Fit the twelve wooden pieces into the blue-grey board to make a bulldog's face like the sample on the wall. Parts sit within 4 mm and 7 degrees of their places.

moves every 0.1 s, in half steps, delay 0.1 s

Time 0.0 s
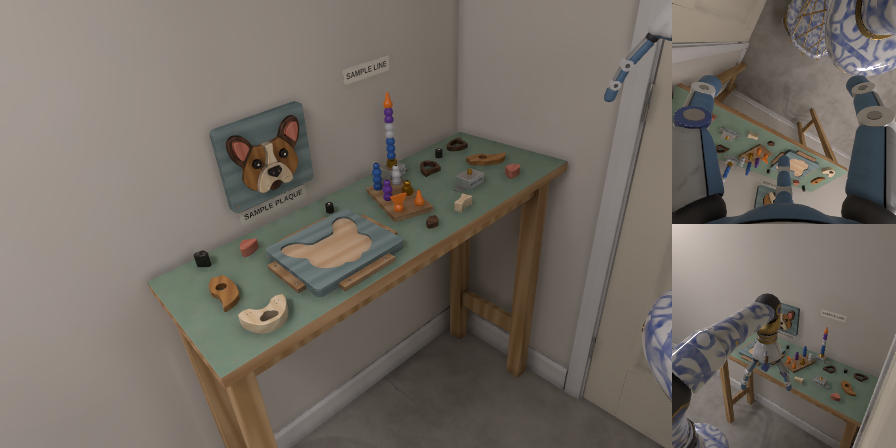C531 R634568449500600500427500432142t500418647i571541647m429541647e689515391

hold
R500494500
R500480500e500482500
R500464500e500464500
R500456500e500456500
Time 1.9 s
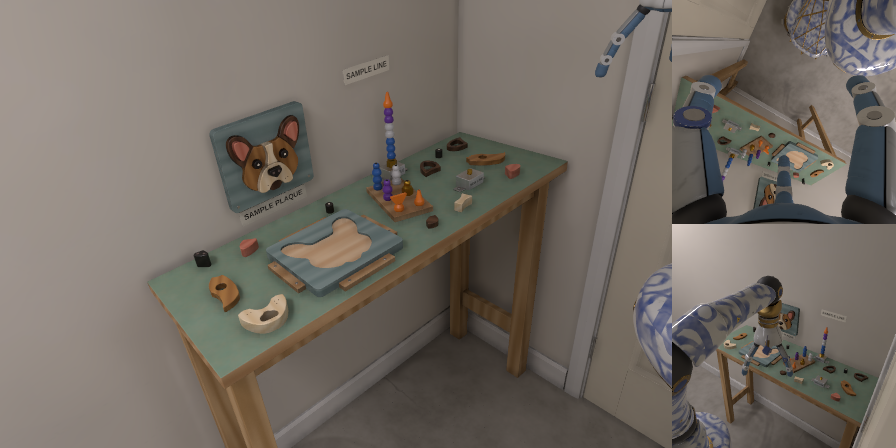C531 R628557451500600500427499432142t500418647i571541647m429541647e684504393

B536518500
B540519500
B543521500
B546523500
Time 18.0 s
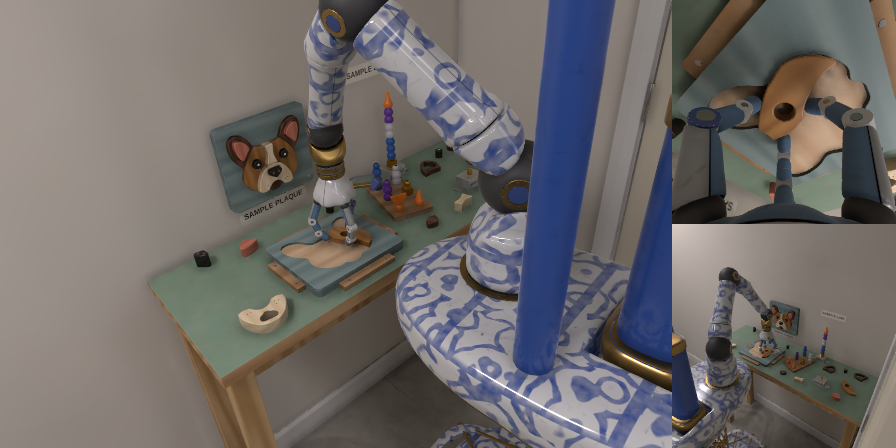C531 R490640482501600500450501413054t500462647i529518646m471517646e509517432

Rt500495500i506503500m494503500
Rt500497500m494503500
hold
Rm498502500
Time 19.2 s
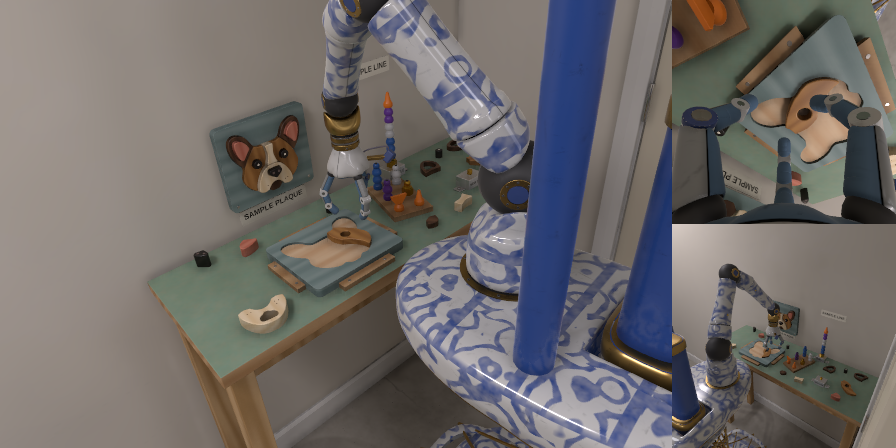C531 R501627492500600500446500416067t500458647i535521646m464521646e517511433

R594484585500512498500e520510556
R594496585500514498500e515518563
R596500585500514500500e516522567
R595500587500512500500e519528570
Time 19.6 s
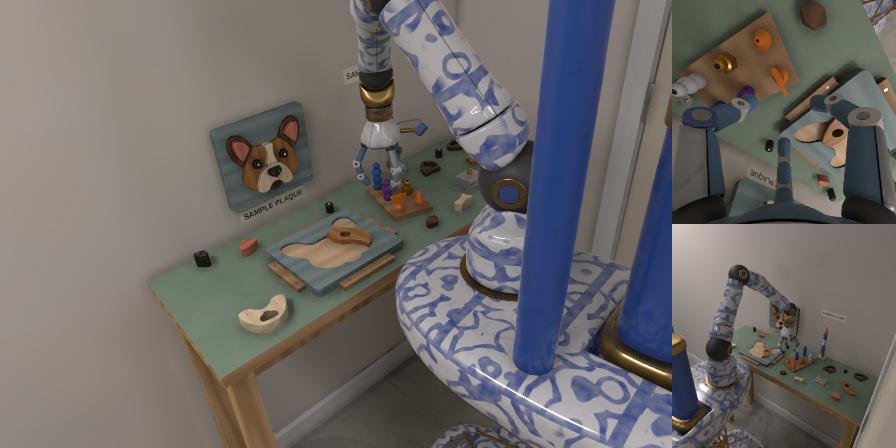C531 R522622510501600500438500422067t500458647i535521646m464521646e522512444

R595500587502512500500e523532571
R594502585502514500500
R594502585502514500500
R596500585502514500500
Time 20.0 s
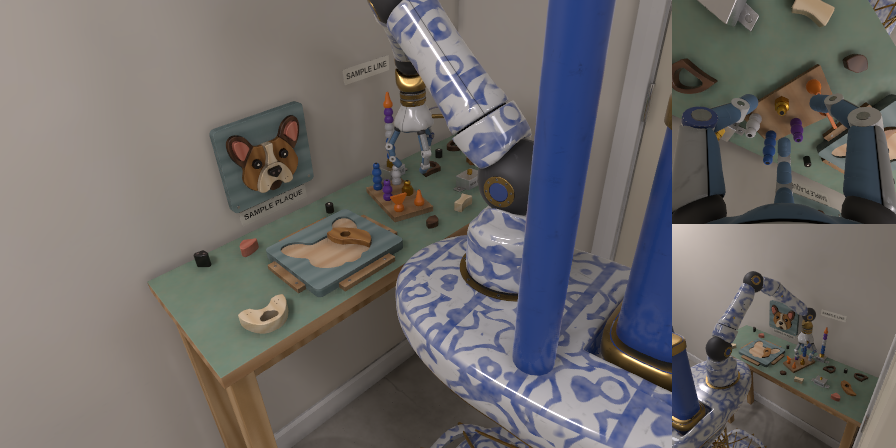C531 R542622528500600499430500428067t500458647i535521646m464521646e528519460

R596500585502514500500e543550573
R595502587502512500500
R593504587502512498500
R595508587502514500500i501500500
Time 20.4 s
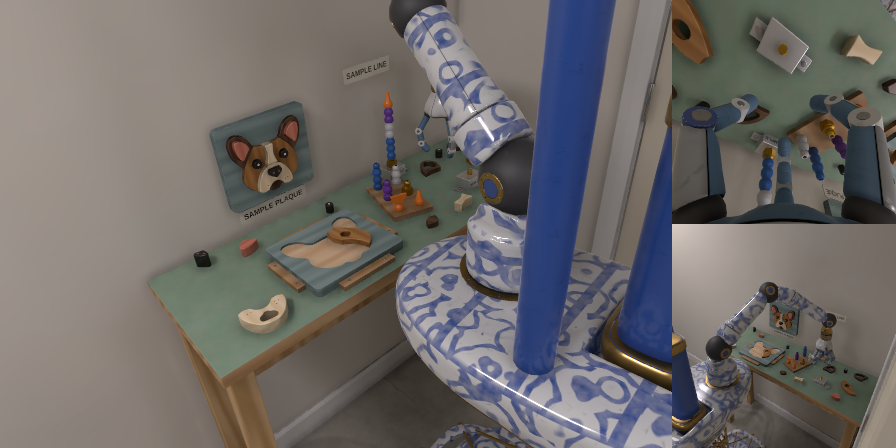C531 R563622546500600499424499435067t500458647i535521646m464521646e538530476

R592518582502514500500
R587532579502512500500
R569544565502510500500
R551552546502508500500
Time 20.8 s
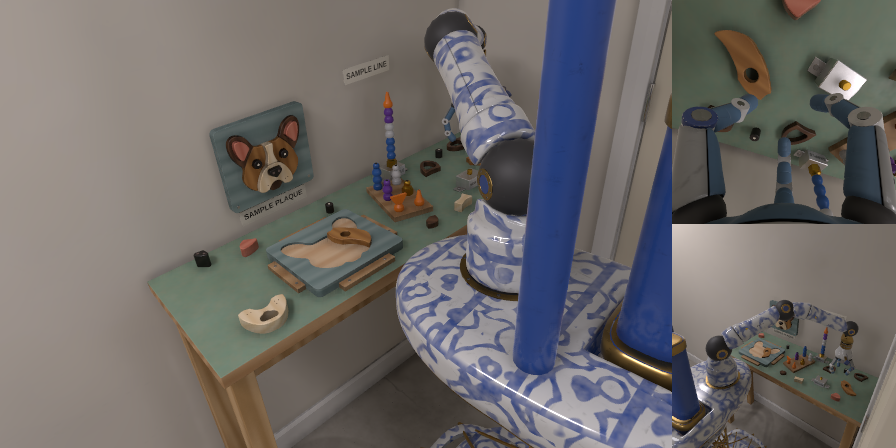C531 R583626564500600499418499443067t500458647i536521646m464521646e556547490

R530548529
R513538515504502501500
R503524507
R500512502
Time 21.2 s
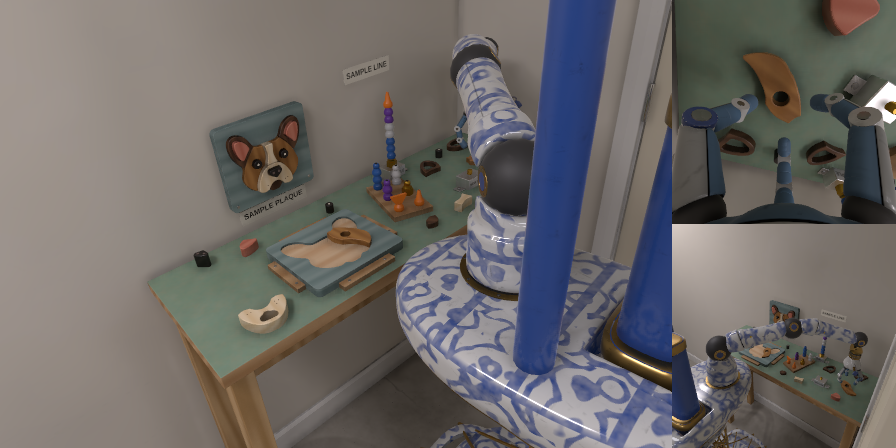C531 R591636571500600499416499446067t500458647i536521646m464521646e566562494

hold
hold
hold
hold
hold
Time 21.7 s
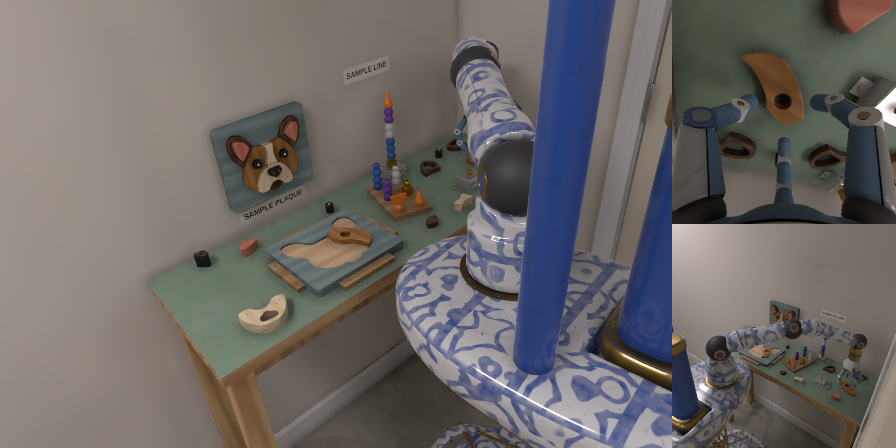C531 R591637571500600500416500446067t500458647i536521646m464521646e566562494

hold
R500504500t500497500i503502500m497501500
R500508500
R498514500
R498518500
R498522500
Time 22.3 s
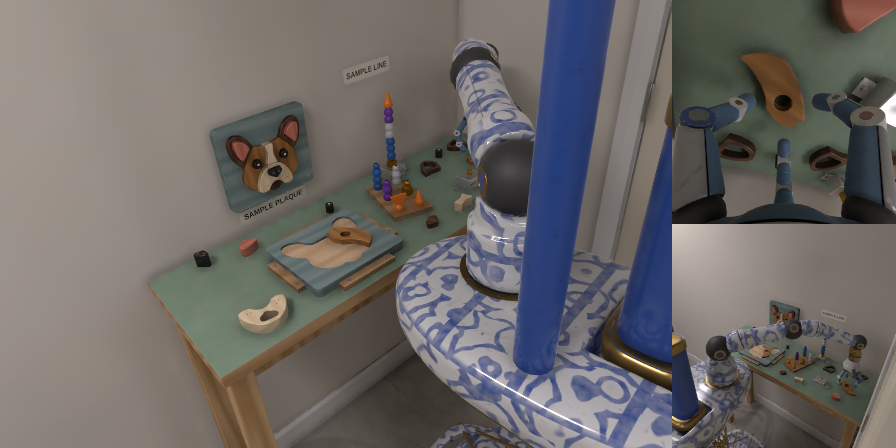C531 R591639571500600500416500446072t500456647i539522646m462522646e566563495

R500522500
R500518500
R500510500500500498500
R500504500e493508505
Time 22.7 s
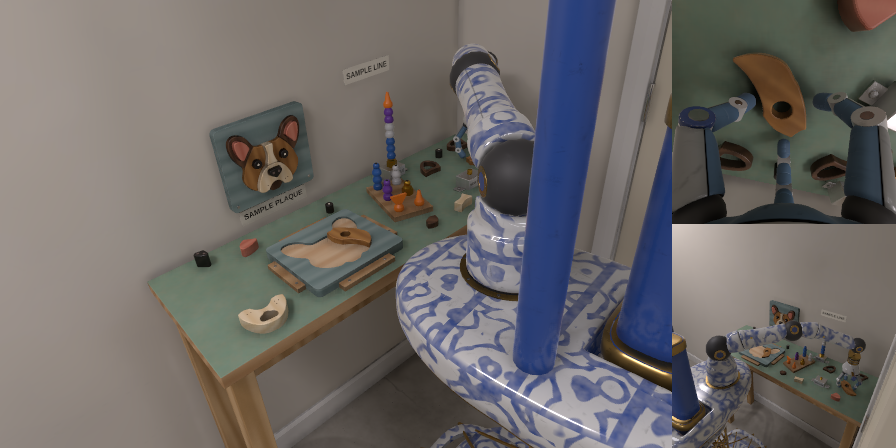C531 R591643571500600500416500446073t500456647i539522646m462522646e566565495

hold
hold
hold
Rt500503500i498499501m502499501
Rt500508500i493496501m507496501
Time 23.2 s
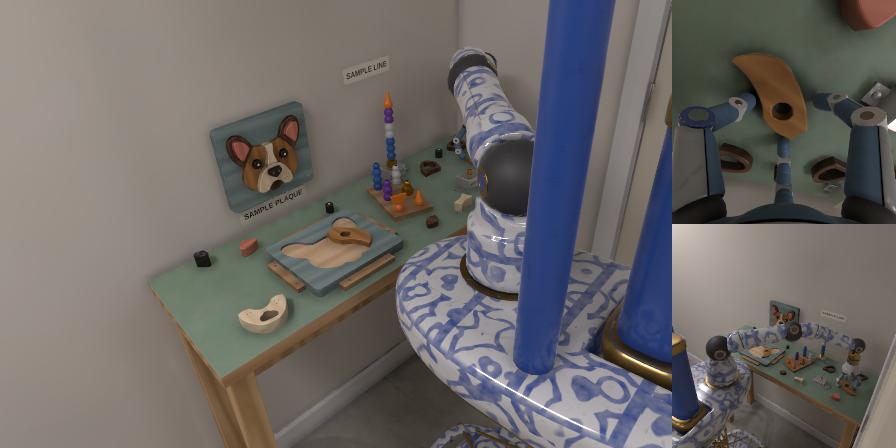C531 R591644571500600500416500446073t500456647i539522646m462522646e565566495

Rt500512500i490494500m510494500
Rt500511500i489494500m511494500
Rt500503499i496498499m504498499
Rt500505498i493496498m507496498
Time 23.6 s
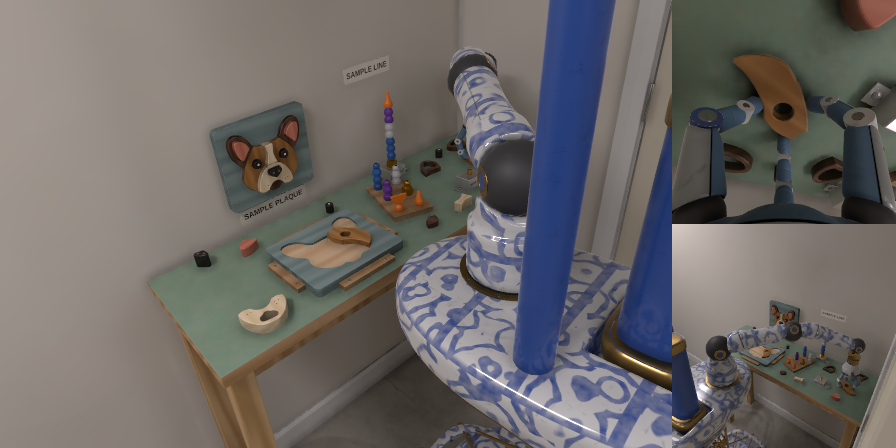C531 R591644571500600500416500446054t500466647i531518647m470517647e565566495

Rt500506498i491494497m508496497
R497492497500502500500t500508498i490494497m509495497
R492482492m508497498
R478458481500508500500i490493497
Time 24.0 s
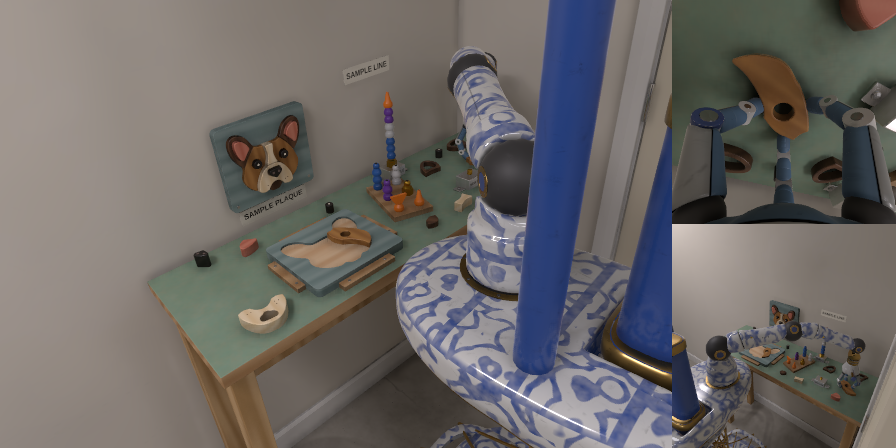C531 R590644571500600500416500446051t500467646i531518647m472516646e565566495

R461434465500514500500
R440414448498520500500
R425406434498524500500e414394446
R414412425498526500500e411400433
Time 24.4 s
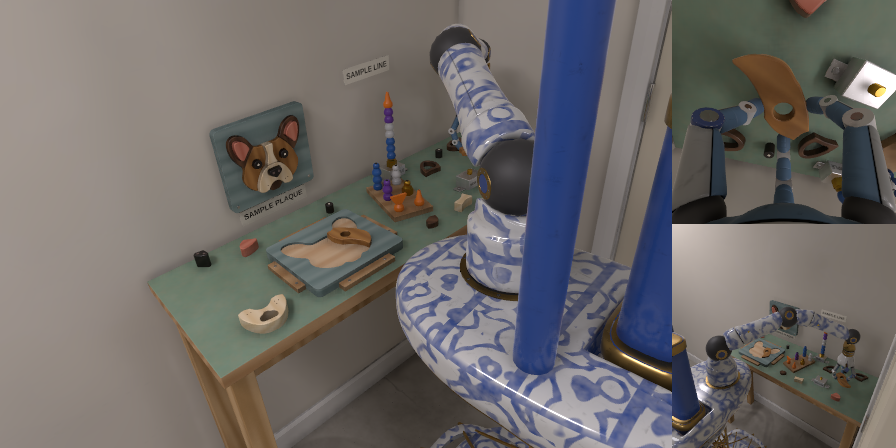C531 R583631564500600500411500454051t500467646i531518647m472515646e554549490

R409428420498528500500e418414426
R409456420498530500500e426432426
R409478420496530499500e432446429
R411490422496530499500e438456431
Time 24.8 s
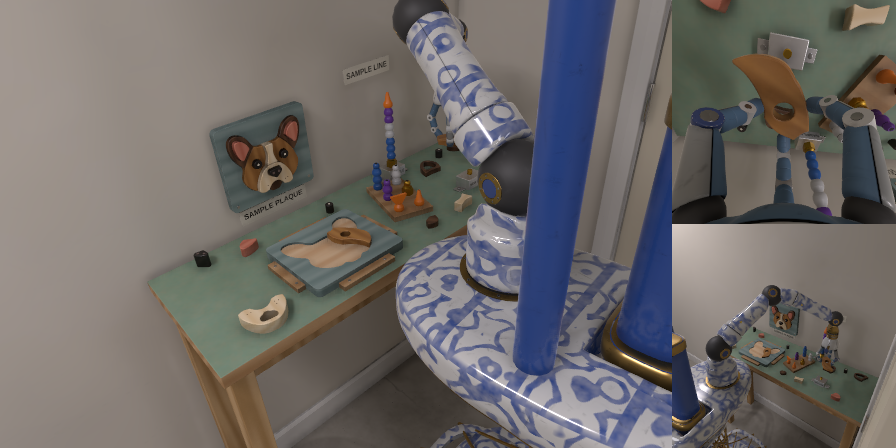C531 R564617548500600501404500474051t500467646i531518647m472515646e536530475

R411496422498530500500e443464428
R411500421498530500500i491492497m507499498e447468425
R410500418498530500500e454472424
R409498420498530500500e458476423
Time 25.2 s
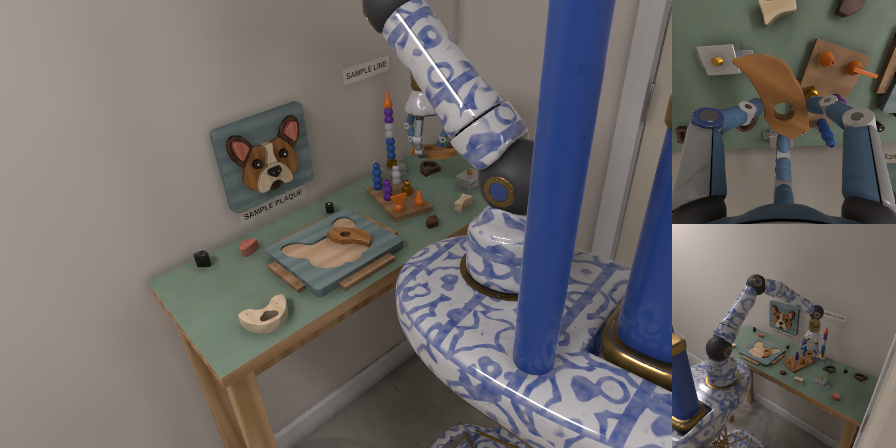C531 R545616531500600501400500495051t500467646i531518647m472516646e523521459

R411498421498530500500e462480424
R411500421498530500500e464484424
R411500422498530500500e468488425
R411500422498528500500e472492426
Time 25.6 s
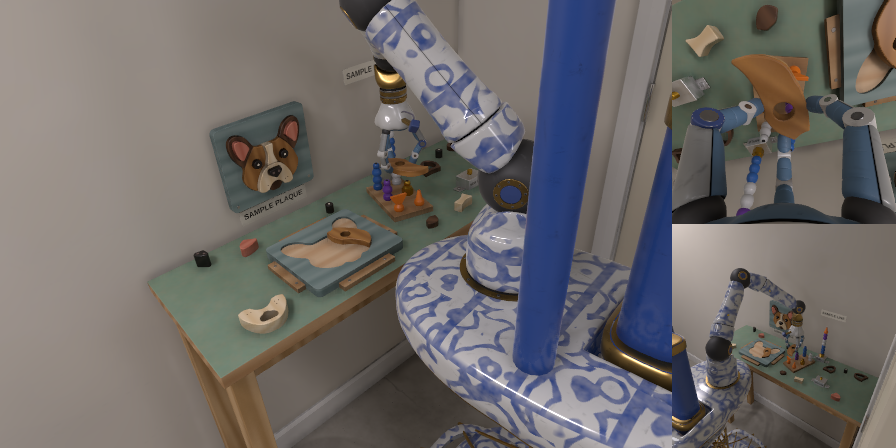C531 R526616514500600501402500518051t500467646i532517647m473516646e515516442

R411500421500528500500e474494424
R411500421500530500500e476498425
R413504423498530502500e477506429
R413516423498530502500e474514435
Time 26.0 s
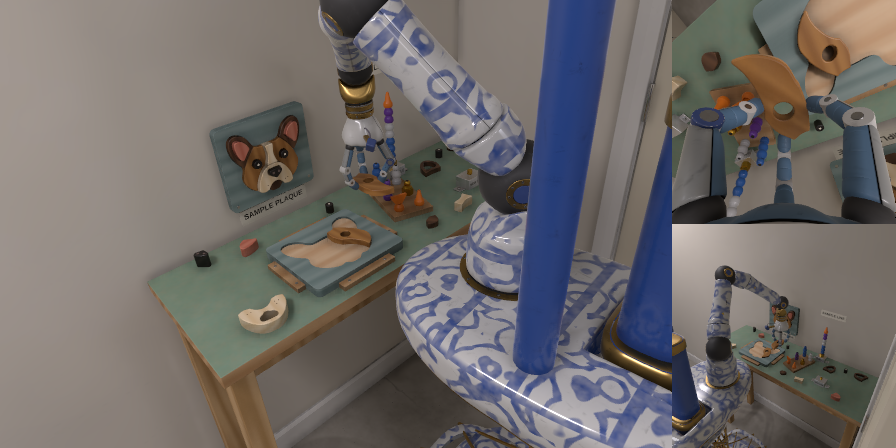C531 R506616498501600501408500539051t500467646i532517647m473516646e509515426

R413530423500528500500e471520438
R418546426500526500500i490493497m505498499e465530447
R427560434500524502500e462538459
R446566449498520502500
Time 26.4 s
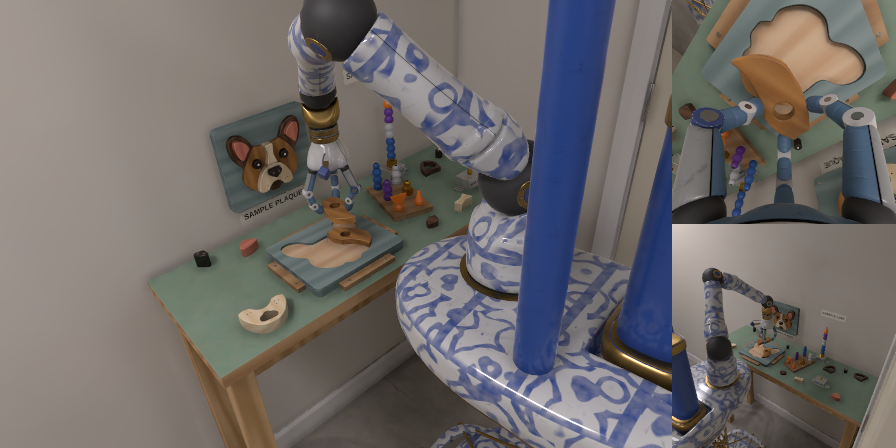C531 R488622482501600500418501557051t500467646i532517647m473516646e502520412

R463562465500514502500
R481548483500508502500
R494534492
R498518498
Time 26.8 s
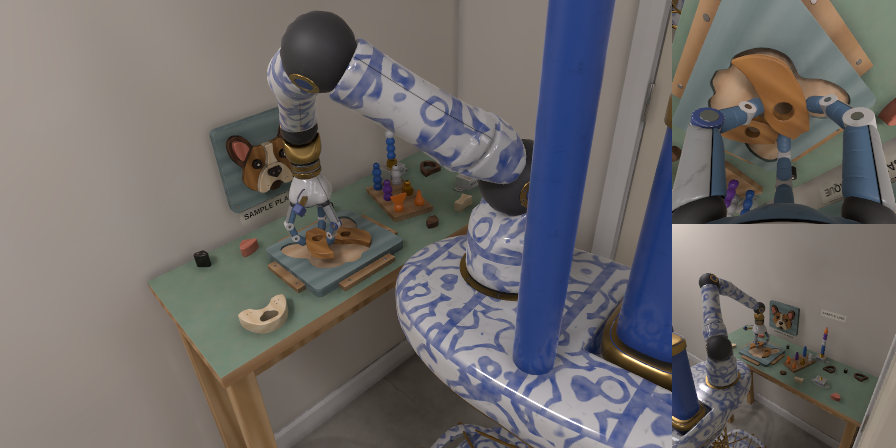C531 R478635473501600500425500566051t500467646i532517647m473516646e496527409

hold
hold
hold
hold
hold
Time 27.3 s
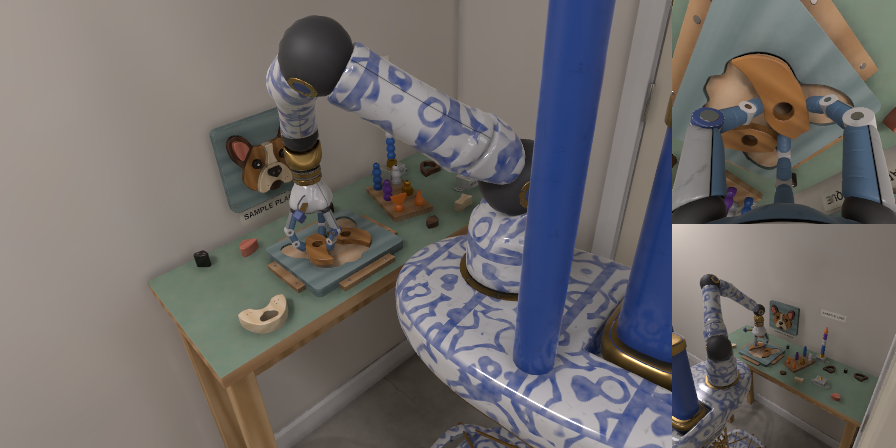C531 R478637473500600500425500566051t500467646i532517647m473516646e495528409

hold
R502502502500502500500
R502504502498508502500
R502506502498510502500
R502506502
R502506500
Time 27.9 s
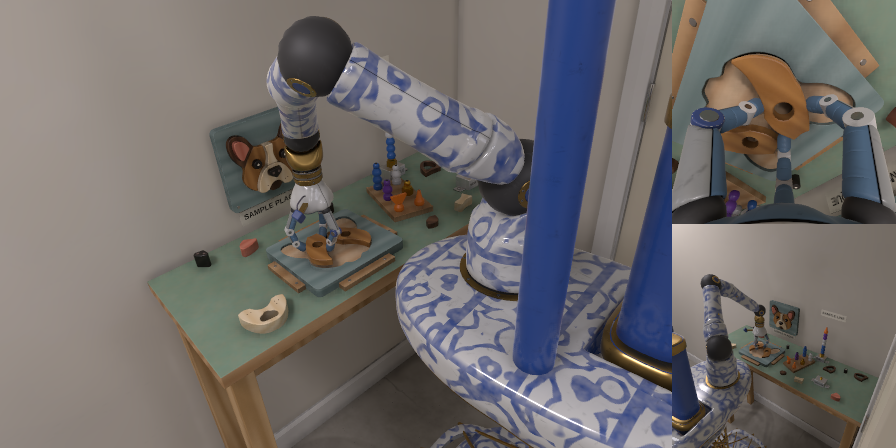C531 R478638473499600499428500569051t500467646i532517647m473516646e495528410

R502508500
R500510500
R500508500
hold
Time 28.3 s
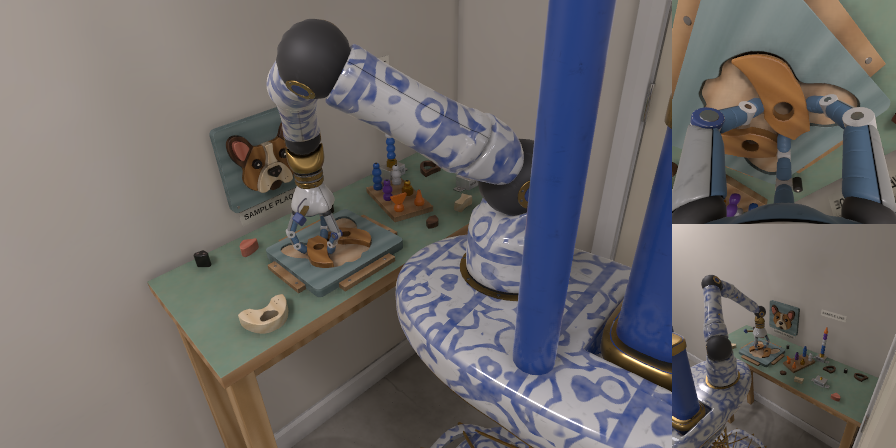C531 R479640474499600499428500570051t500467646i532517646m473516646e494529411

hold
hold
R500500500t500503500i495496499m503500500
Rt500499500i500499500m501500500
Ri501500500m499500500
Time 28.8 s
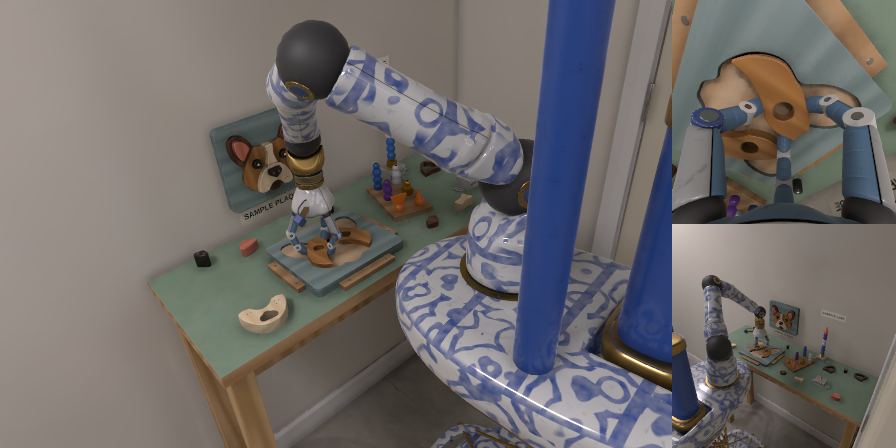C531 R478640474499600499428500570051t500467646i532517647m472516646e494529411

Rt500498500i501501500m499501500
Rt500498500i502501500m498501500
Rt500497500i502501500m497502500
Rt500494500i505503500m493504500
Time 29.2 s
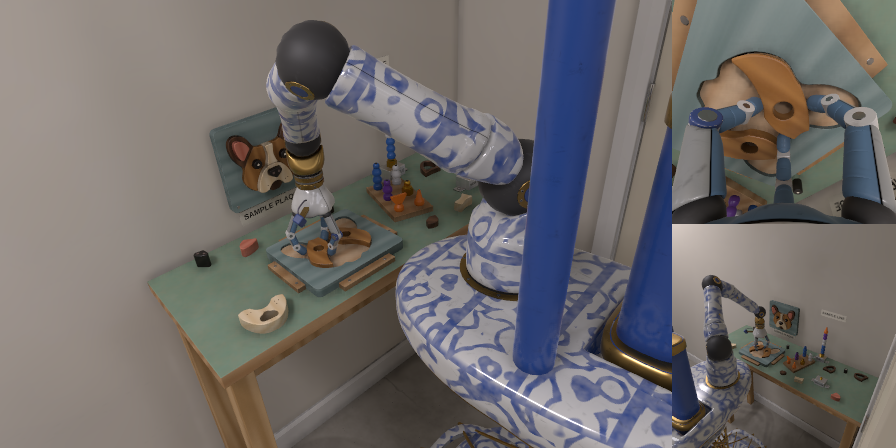C531 R478640474499600499428500570055t500465646i534519647m471516646e494529411

Ri503502500m494504500
Ri501502500
hold
R500496500t500499500m498501500
